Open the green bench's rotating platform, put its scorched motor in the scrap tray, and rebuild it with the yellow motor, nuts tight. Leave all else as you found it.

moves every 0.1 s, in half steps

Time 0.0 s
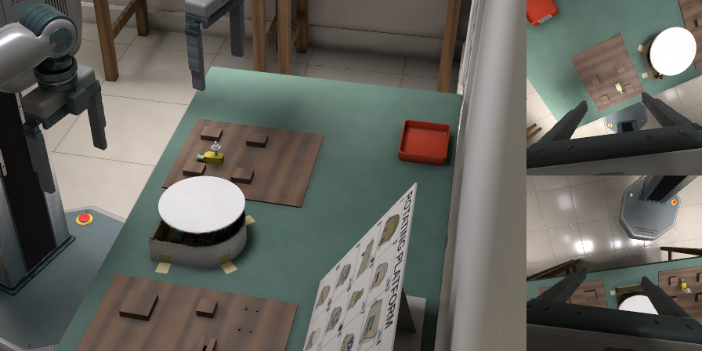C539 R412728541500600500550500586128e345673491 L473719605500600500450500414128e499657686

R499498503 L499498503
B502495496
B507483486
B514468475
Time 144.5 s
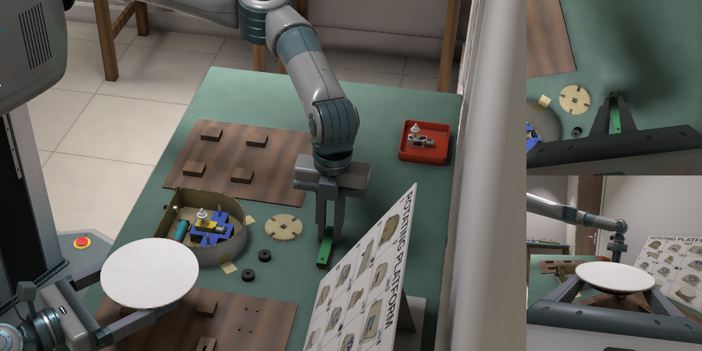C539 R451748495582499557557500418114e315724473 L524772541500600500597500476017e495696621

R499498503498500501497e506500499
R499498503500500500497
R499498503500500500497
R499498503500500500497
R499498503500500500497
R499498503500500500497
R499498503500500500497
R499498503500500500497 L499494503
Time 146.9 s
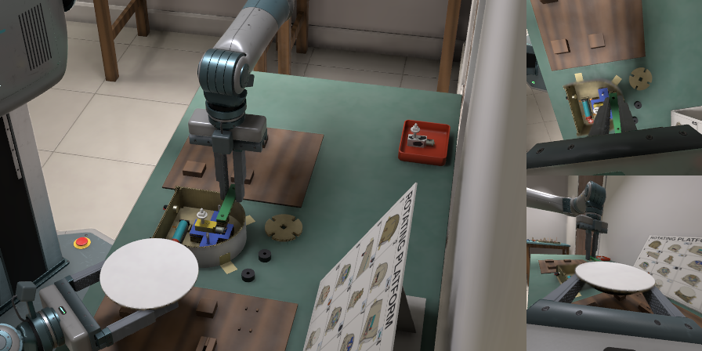C539 R451748495582500557557500418114e315724473 L478753549501600500597499477017e499682632

R502496504500500500497 L456524511
R501496502500500500497 L480518504
R499496503500500500497
R499498503500500500497
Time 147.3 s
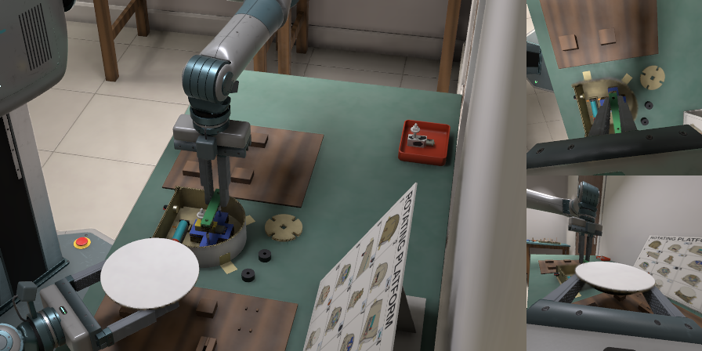C539 R451748495582500557557500418114e315724473 L472756550500600500597500477017e499684631

R499498503500500500497
R499498503500500500497
R499498503500500500497
R499498503498500501497
R499498503497500499497
R499496503499500498497
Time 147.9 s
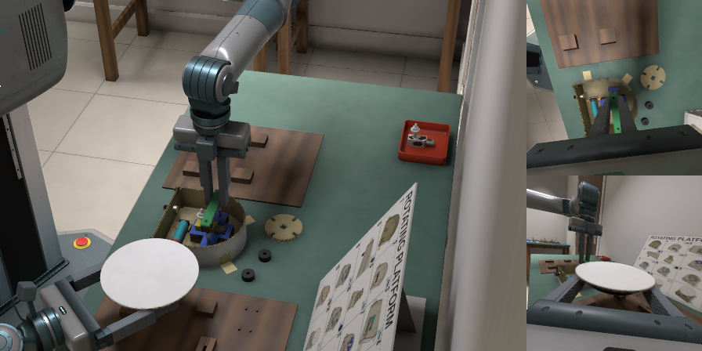C539 R451748495582500557557500418114e315724473 L472756550500600500597500477017e499684631

R499496503500500500497
R499496503500500500497
R499498503500500500497 L499500503
R500498504500500500497 L499502503
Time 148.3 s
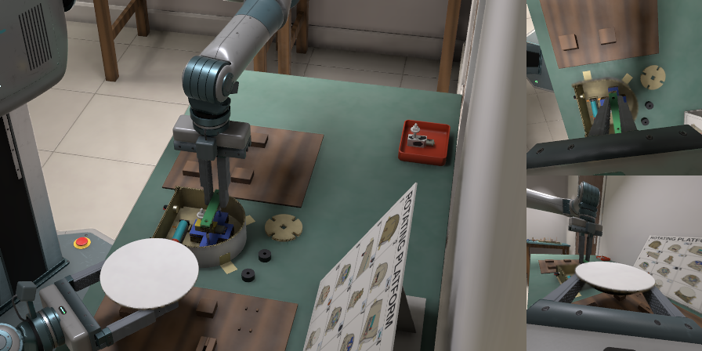C539 R451748495582500557557500418114e315724473 L472756550500600500597500477017e499684631

R500498504500500500497 L499508503
R499498503500500500497 L499512503
R499498503500500500497 L499516503
R499498503500500500497 L499514503
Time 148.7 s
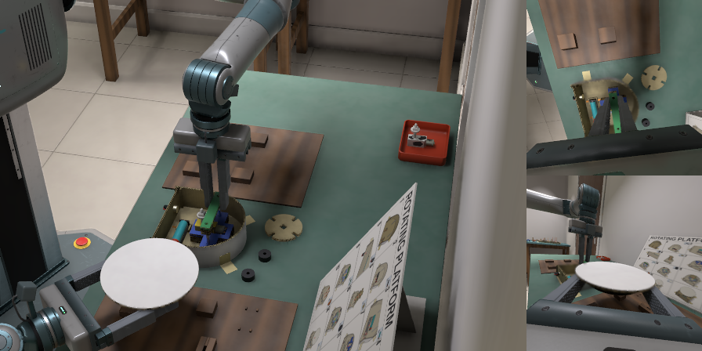C539 R451748495582500557557500418114e315724473 L472758550500600500597500477017e499685631

R499496503500500500497 L499510503
R499496503500500500497
R499496503500500500497 L499502503498500501500
R499498503500500500497
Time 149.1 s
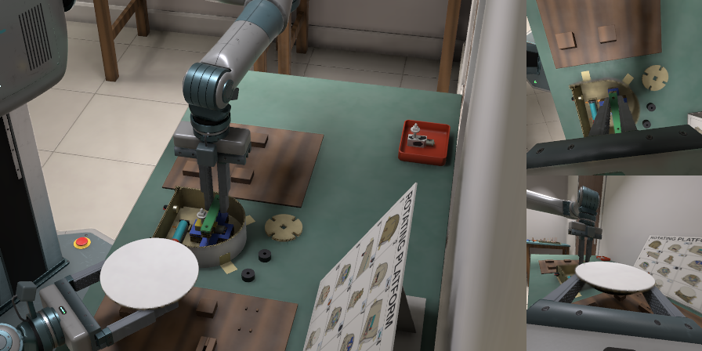C539 R451748495582500557557500418114e315724473 L472760550500600500597500477017e499686631

R501498502500500500497
R501498502500500500497
R499498503500500500497
R499496503499500498497
R499496503497500499497 L499498503500498500500
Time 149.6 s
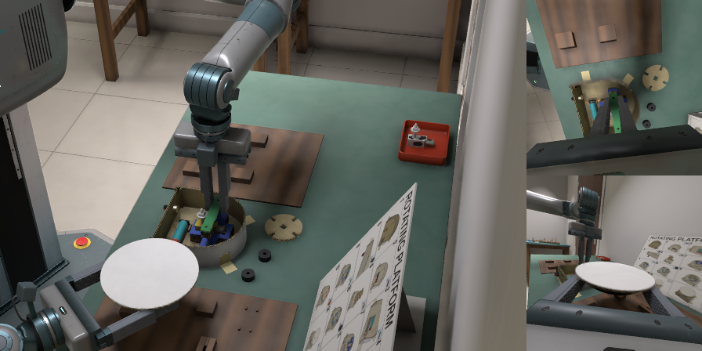C539 R451748495582500557557500418114e315724473 L472760550500600500597500477017e499686631

R499496503498500501497 L499498503500496500500
R499498503500500500497 L501500502
R499498503500500500497 L501502502500496500500
R499498503500500500497 L499502503500500500500
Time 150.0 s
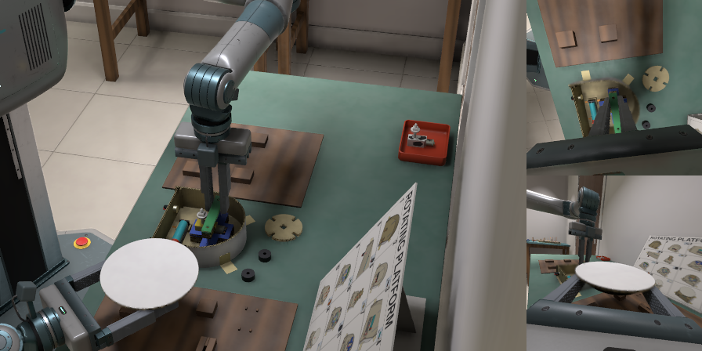C539 R451748495582500557557500418114e315724473 L472760550500600500598500479017e499686631

R499498503500500500497 L499502503500502500500
R500498504500500500497 L499502503500504500500
R500498504500500500497
R499496503500500500497 L499502503499500498500
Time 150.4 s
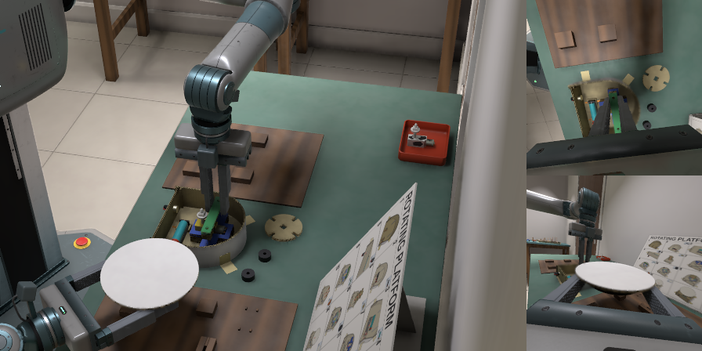C539 R451748495582500557557500418114e315724473 L472761550500600500597500477017e499687631

R499496503500500500497 L499504503
R499496503500500500497 L499508503
R499498503500500500497 L499514503
R499498503500500500497 L499520503
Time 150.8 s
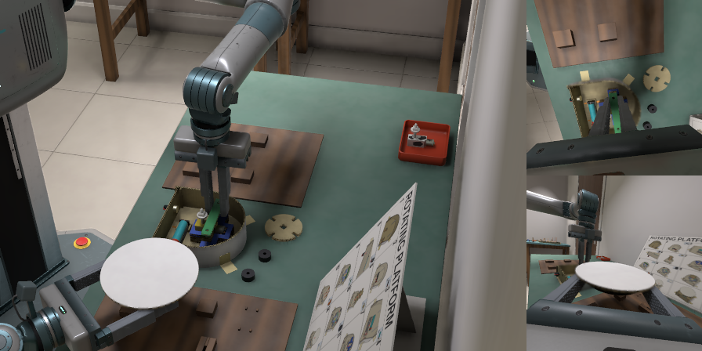C539 R451748495582500557557500418114e315724473 L472763550500600500597500478017e499687631

R499498503500500500497 L499522503
R499498503500500500497 L499518503
R499498503500500500497 L499512503
R499498503500500500497
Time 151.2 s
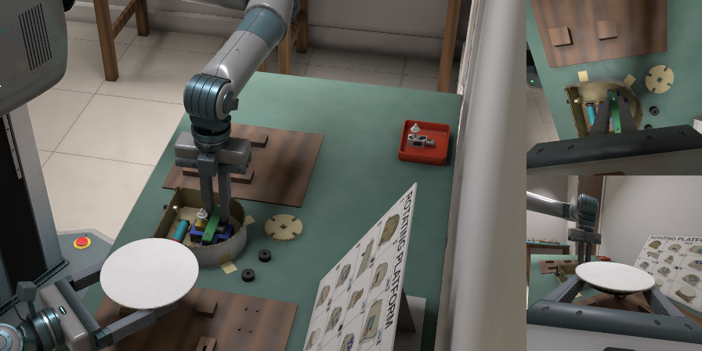C539 R451748495582500557557500418114e315724473 L472766550500600500597500478017e499689631

R499496503499500498497 L499502503500500500511
R501496502499500498497
R501498502500500500497
R499498503500500500497
R499498503498500501497
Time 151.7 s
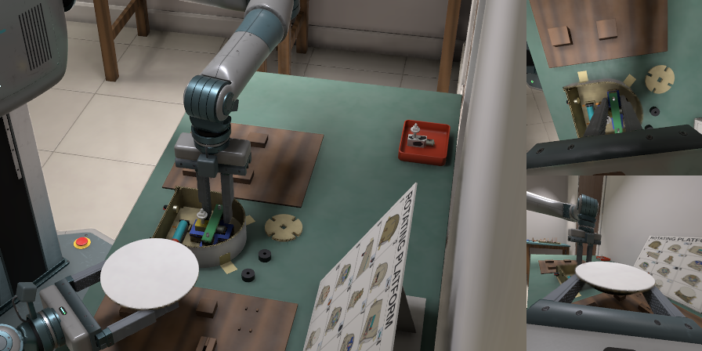C539 R451748495582500557557500418114e315725474 L472766550500600500597500478028e499689631

R499496503498500501497
R499496503500500500497
R500498504500500500497
R500498504500500500497
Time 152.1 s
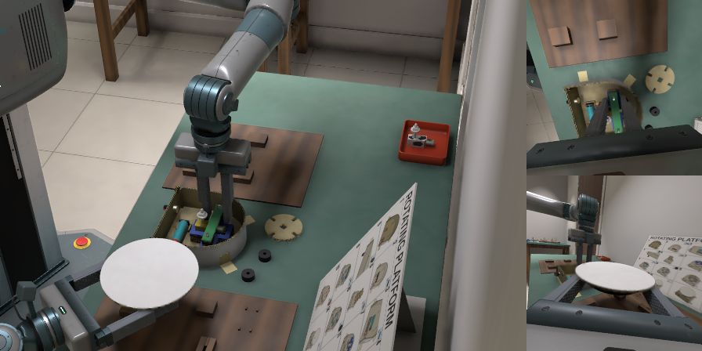C539 R451748495582500557557500418114e315724474 L472766550500600500597500478028e499689631

R499498503500500500497
R499496503500500500497 L501496502
R499498503500500500497 L499488503
R499498503500500500497 L499476503500498500500
R499498503500500500497 L501454502500486500500
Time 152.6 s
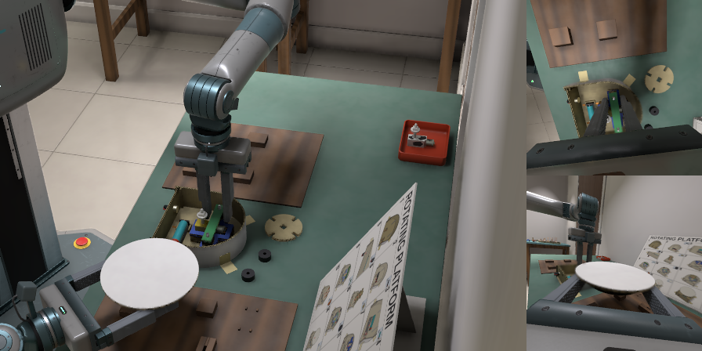C539 R451748495582500557557500418114e315725474 L472765550500600500598500478028e499689631

R499496503500500500497 L503434496500468500500
R499496503500500500497 L511434478498438501500
R499496503500500500497 L520446454498410501505
R499498503500500500497 L532466430500388500500e472480440
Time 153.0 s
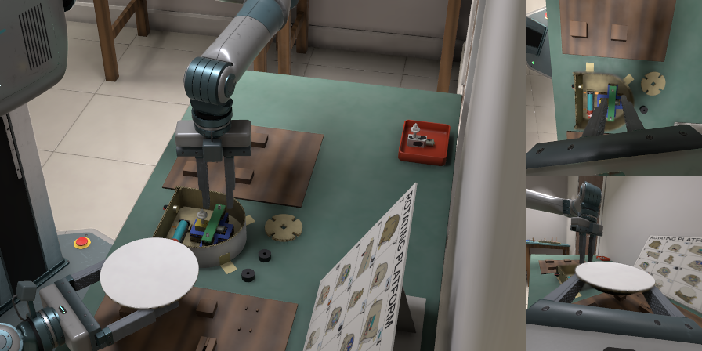C539 R451748495582500557557500418114e315724474 L474755547500600500600500506033e498684629

R501498502500500500497 L542484411500378500500e462488423
R501498502499500498497 L545492400500372500500e453494412
R499498503499500498497 L548498396500372500500
R499498503500500500497 L544504402499378498500
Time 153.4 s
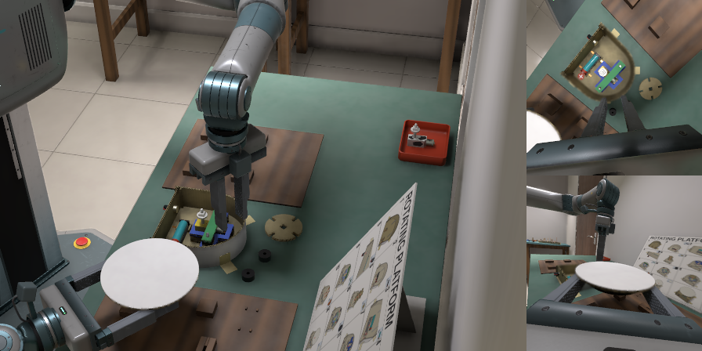C539 R451748495582500557557500418114e315725474 L481753532499600501573500569033e491682616

R499498503500500500497 L540516411499392498500
R499496503498500501497 L530534435498420496500
R499496503498500501497 L520550462496450497500
R500496504500500500497 L511552483496474497500
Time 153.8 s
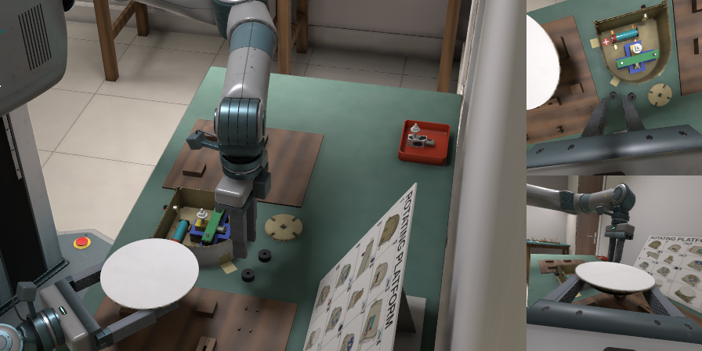C539 R451748495582500557557500418114e315724474 L486758519499600501530500595033e484685605

R500498504500500500497 L504542495
R500498504500500500497 L502524499
R499498503500500500497 L498510501500500500500
R499498503500500500497
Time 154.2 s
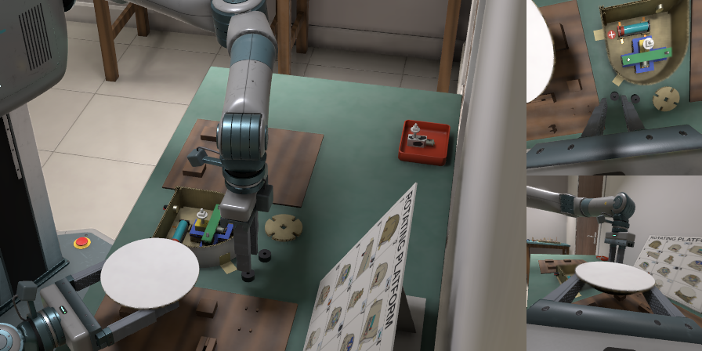C539 R451748495582500557557500418114e315725474 L487763518500600500526500597033e484688604

R499498503500500500497
R499496503500500500497
R499496503500500500497
R499496503500500500497
R499498503500500500497
R499498503500500500497
R499498503499500498497
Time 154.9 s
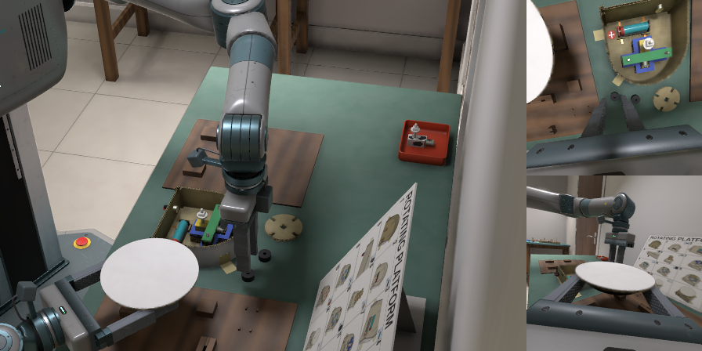C539 R451748495582500557557500418114e315725474 L487763518500600500526500597033e483688604

R499498503499500498497
R499498503500500500497
R499496503500500500497 L500504504
R499496503500500500497 L500514504
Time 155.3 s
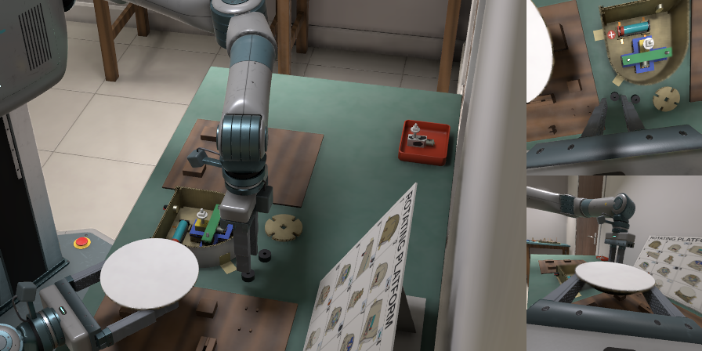C539 R451748495582500557557500418114e315725474 L487764518500600500526500597033e484688604

R499496503498500501497 L500530504
R499498503498500501497 L500546504
R499498503500500500497 L499552503
R499498503500500500497 L499542503
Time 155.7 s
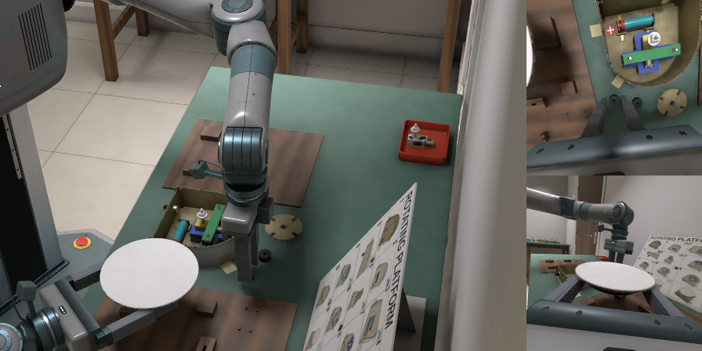C539 R451748495582500557557500418114e315724474 L487771519500600500526500597033e483692604

R499498503500500500497 L497526504
R500496504500500500497
R500496504500500500497 L499502503
R500498504500500500497
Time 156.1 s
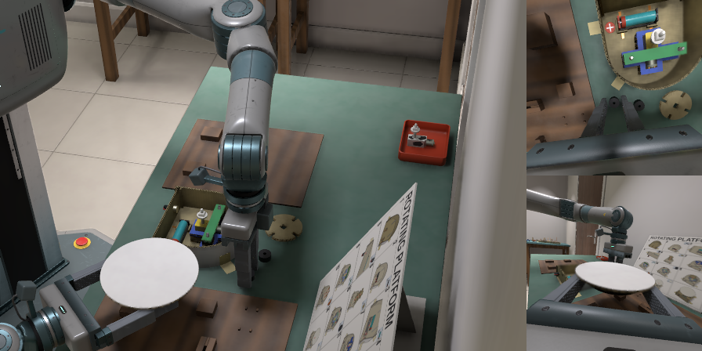C539 R451748495582500557557500418114e315725474 L487773519500600500526500597033e483694604

R501498502500500500497 L499498503500500500467
R499498503500500500497 L499498503
R499498503500500500497
R499498503500500500497
R499498503500500500497
R499496503499500498497
R499496503499500498497
R499496503500500500497
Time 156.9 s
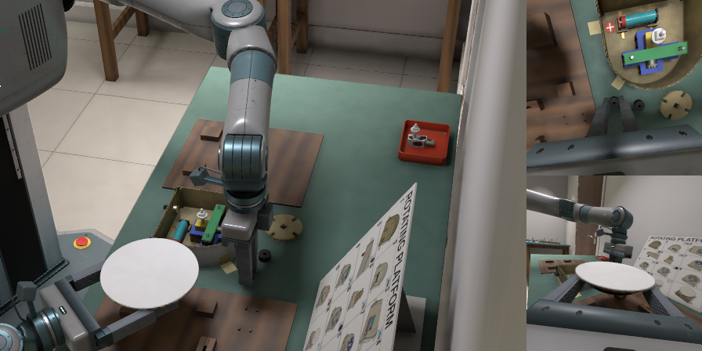C539 R451748495582500557557500418114e315725474 L487774519500600500526500597022e483694603

R499498503500500500497
R499498503500500500497
R499498503500500500497
R499498503500500500497 L499494503
R499496503500500500497 L499486503499496498500
R499496503498500501497 L499466503499484498500
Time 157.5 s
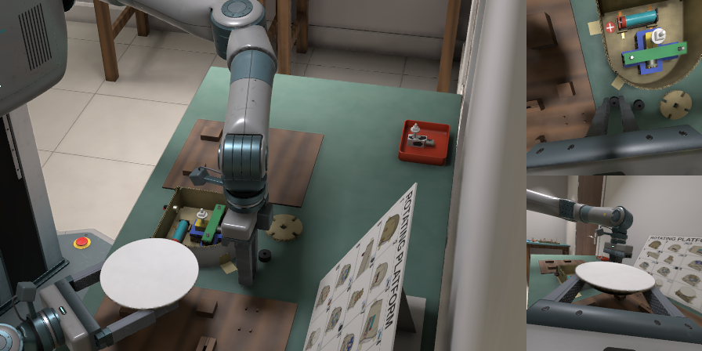C539 R451748495582500557557500418114e315725474 L487773519500600500526500597022e483694603

R499496503498500501497 L499446503500468500500
R499498503500500500497 L498424505498448501500
R499498503500500500497 L493412508500432500500
R499498503500500500497 L478416522500420500500
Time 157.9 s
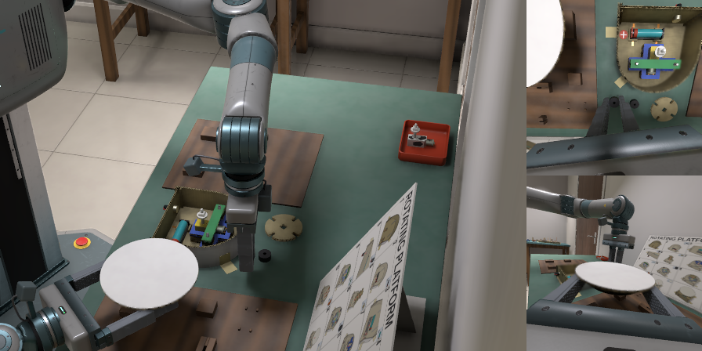C539 R451748495582500557557500418114e315725474 L487763519500600499502501600022e484688605

R502496504500500500497 L458432539501416502500
R499498503500500500497e508496498 L433458560501414502500
R500498504500500500497 L418480575501414502500
R499498503500500500497 L419498572501416502500
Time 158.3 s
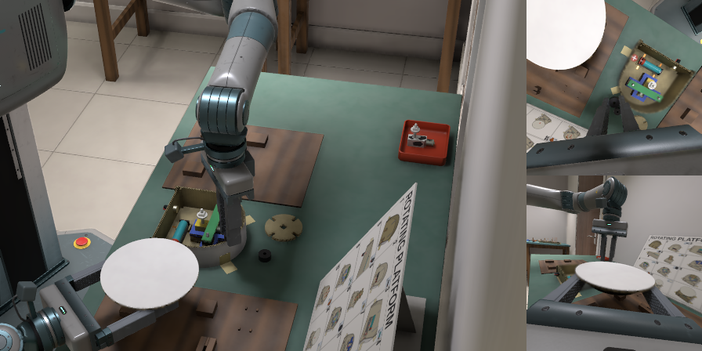C539 R451748495582500557557500418114e315724473 L478755526501600499456501590022e488681611

R499498503500500500497 L429512562501422502500
R499498503500500500497 L453518542501438502500
R501498502500500500497 L475518525501456502500
R501498502500500500497
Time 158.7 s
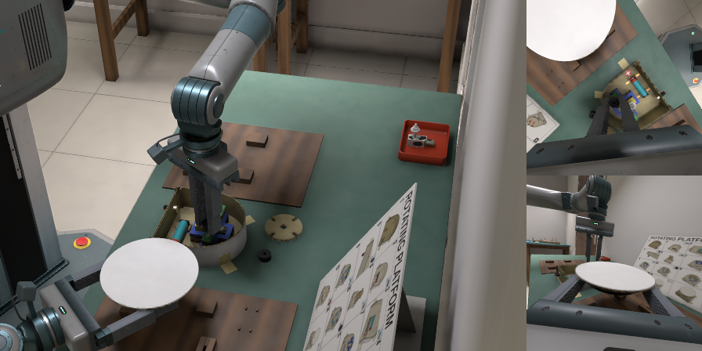C539 R451748495582500557557500418114e315724473 L469757534500600500426500567022e491680616

R499498503500500500497
R499496503497500499497 L497500504500496500500
R499496503497500499497
R499496503500500500497
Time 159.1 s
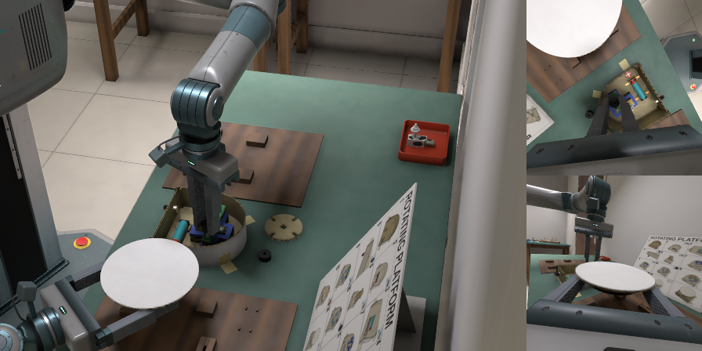C539 R451748495582500557557500418114e315724473 L468758534500600500423500563022e491680616

R499498503500500500497
R499498503500500500497
R499498503500500500497
R499498503500500500497
R499498503500500500497
R499498503500500500497 L499500503500498500500
R499498503500500500497 L501504502500494500500
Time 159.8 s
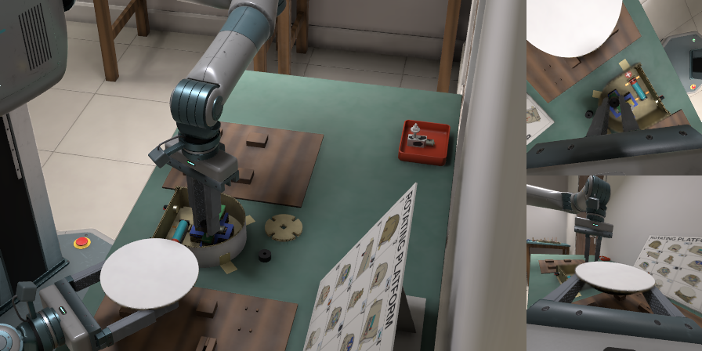C539 R451748495582500557557500418114e315724473 L468758534500600500422500563022e491680616

R500496504500500500497 L501510502500492500500
R500496504500500500497 L499514503500490500500
R499496503500500500497 L499516503
R499498503500500500497 L499512503
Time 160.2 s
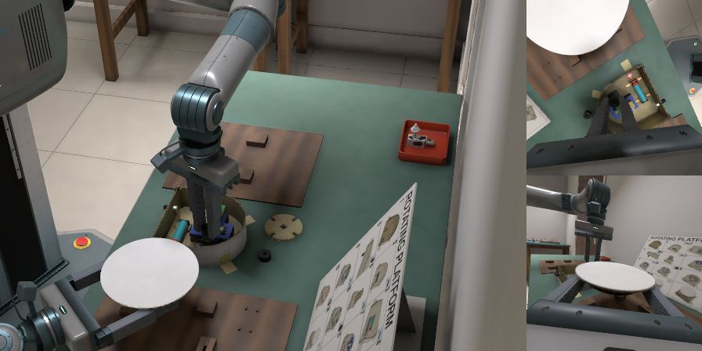C539 R451748495582500557557500418114e315724473 L468760534500600500420500559022e491682616

R499498503500500500497 L499508503
R499498503500500500497 L499504503
R499498503500500500497
R499498503499500498497
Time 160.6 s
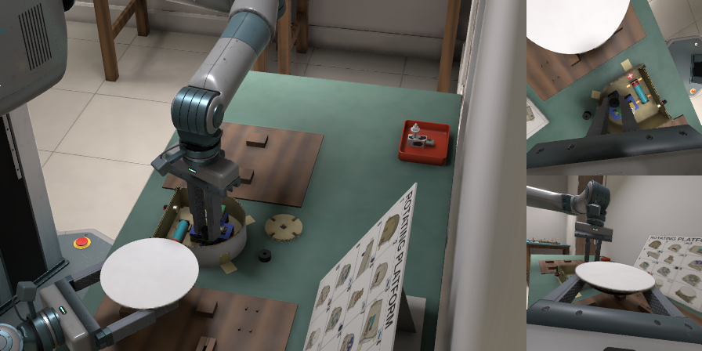C539 R451748495582500557557500418114e315724473 L468761534500600500419500559022e491682616

R499498503499500498497
R499496503500500500497
R499496503498500501497
R499496503498500501497
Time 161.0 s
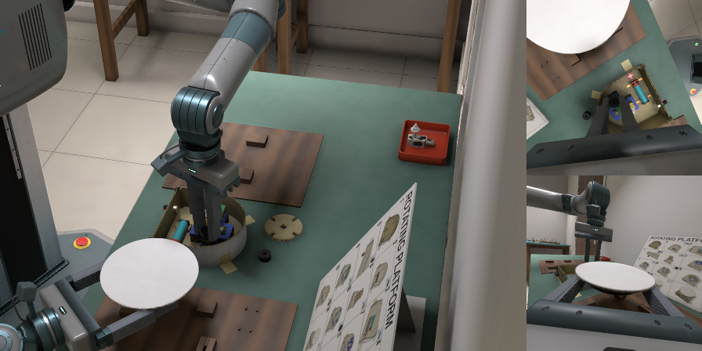C539 R451748495582500557557500418114e315724473 L468761534500600500419500559022e491682616

R499498503500500500497
R499498503500500500497 L499496503500504500500
R499498503500500500497 L499498503500542500500
R500496504500500500497 L499498503500588500500
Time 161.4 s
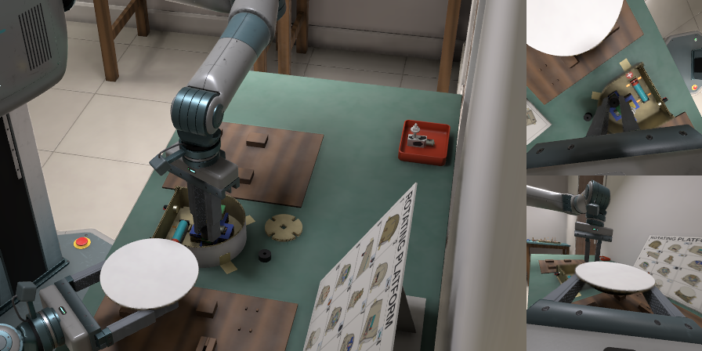C539 R451748495582500557557500418114e315724473 L468761534500600500426500567022e491683616

R500496504500500500497 L499498503500626500500e499506498
R499498503500500500497 L499500503500644500500
R501498502500500500497 L499500503500648500500
R499498503500500500497 L499500503500650500500
